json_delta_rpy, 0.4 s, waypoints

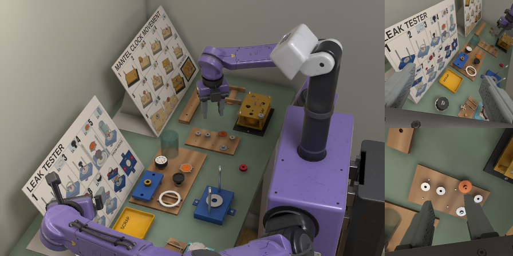R 387 -464 108, -2 0 -100, -89 -46 1, 44. L 563 193 343, 19 -85 -50, -94 -31 16, 94. Base. Camera 51 1129 1461, 19 -73 -66, -97 -24 0

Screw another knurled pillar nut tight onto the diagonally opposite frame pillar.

{"right": {"position": {"x": 29.8, "y": 11.1, "z": -7.1}, "rotation": {"roll": -0.1, "pitch": -0.6, "yaw": 23.8}}, "left": {"position": {"x": 0.1, "y": 0.1, "z": 0.0}}}
